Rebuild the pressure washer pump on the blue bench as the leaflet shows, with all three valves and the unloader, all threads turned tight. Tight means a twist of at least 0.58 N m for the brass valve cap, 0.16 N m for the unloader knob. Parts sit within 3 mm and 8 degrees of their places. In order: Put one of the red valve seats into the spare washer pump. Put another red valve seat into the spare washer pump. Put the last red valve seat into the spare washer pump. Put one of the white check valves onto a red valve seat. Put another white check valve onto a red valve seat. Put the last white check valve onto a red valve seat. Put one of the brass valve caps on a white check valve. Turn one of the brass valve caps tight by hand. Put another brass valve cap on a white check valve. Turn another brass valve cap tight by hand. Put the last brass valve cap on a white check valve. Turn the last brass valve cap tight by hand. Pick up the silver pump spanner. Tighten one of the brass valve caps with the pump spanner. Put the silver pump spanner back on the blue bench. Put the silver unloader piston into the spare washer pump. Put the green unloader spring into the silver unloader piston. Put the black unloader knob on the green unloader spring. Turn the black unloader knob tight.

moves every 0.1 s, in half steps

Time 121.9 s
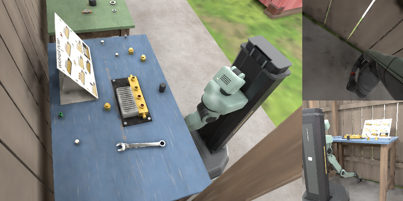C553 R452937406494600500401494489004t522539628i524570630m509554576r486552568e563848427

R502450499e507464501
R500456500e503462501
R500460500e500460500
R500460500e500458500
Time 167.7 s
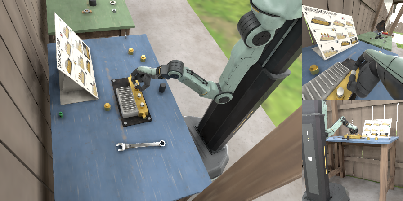C553 R504720439460589477442495581004t522540629i524572630m508554576r486551568e622716436

R500506500
R500510500
R500510500
R500510500
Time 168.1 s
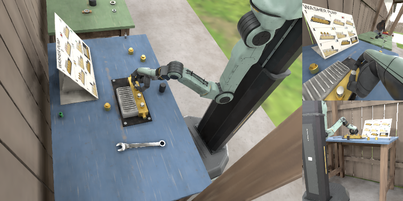C553 R504722439460589477442495581004t522540629i524572630m508554576r486551568e623716436

R500508500
hold
hold
hold
Rt500503499i500497499
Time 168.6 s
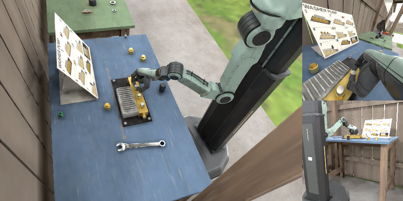C553 R504722439460589477442495581004t523540628i524572630m508554576r486551568e623716436

Rt499500500i500499500
R498502501499498498500t500499500i500501500
Rt500499500
Rt500499500i500501499
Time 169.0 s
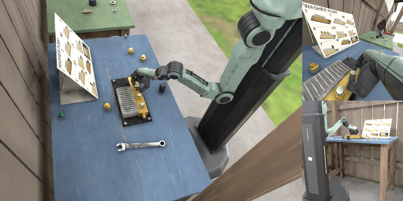C553 R504723439461589476441496581006t523539628i524573631m508554576r486551568e623716436

Rt500498500i500501499
R500502500500498500500t500494501i499505499m500500501r500500501
R500500500t499493501i499506500m500499506r500498505
R500492500t499493502m500498509r500499506
